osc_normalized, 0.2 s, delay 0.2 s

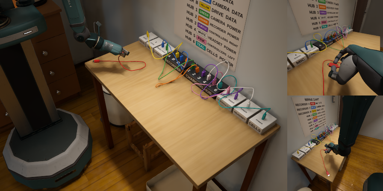R 310 486 83, -20 61 -76, 95 32 0, 2, tips 19 34 107, 20 57 108, 6 45 63. Base. Camera 1371 -62 897, -62 38 -68, 56 83 -5

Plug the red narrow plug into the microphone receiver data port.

[0.000, 0.000, 0.000, 0.000, 0.000, 0.000, 1.00, 0.000, 0.000, 0.000, 0.000, 0.000, 0.000, 0.000, 0.000, 0.000, -0.229, 0.000, 0.000]
